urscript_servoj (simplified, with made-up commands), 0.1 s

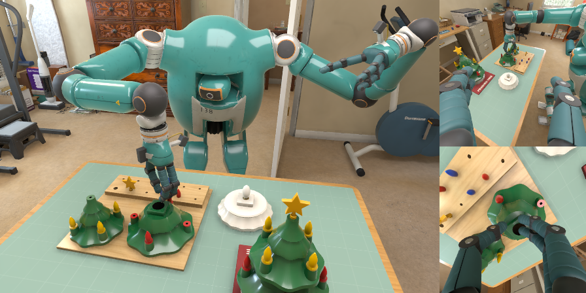R joints 92 56 -56 94 81 -95 18, 549 -174 117, 1 1 -100, 79 61 2, 18, tips 0 -18 146, 12 17 147, -12 18 147. L joints 43 62 34 107 -56 95 -127, 428 290 365, 19 -90 -40, -98 -19 -4, 126, tips 0 75 145, 12 -74 147, -12 -74 147. Torso joints 387. Base. Camera 1129 -82 553, -87 8 -48, 8 100 1
right: servoj([1.5973, 0.9850, -0.9845, 1.6424, 1.4210, -1.6554, 0.3154])
right: rq_move(218)
right: set_thumb([0.000, -0.018, 0.146])
right: set_index([0.012, 0.017, 0.147])
right: set_middle([-0.012, 0.018, 0.147])
left: servoj([0.7462, 1.0896, 0.5872, 1.8661, -0.9853, 1.6647, -2.2123])
left: rq_move(0)
left: set_thumb([0.000, 0.075, 0.145])
left: set_index([0.012, -0.074, 0.147])
left: set_middle([-0.012, -0.074, 0.147])
set_torso([0.387])
set_base([0.000, 0.000, 0.0000])

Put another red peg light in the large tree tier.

right: servoj([1.5570, 1.0091, -0.9639, 1.8122, 1.4278, -1.6722, 0.5951])
right: rq_move(217)
left: servoj([0.7454, 1.0891, 0.5864, 1.8664, -0.9865, 1.6649, -2.2129])
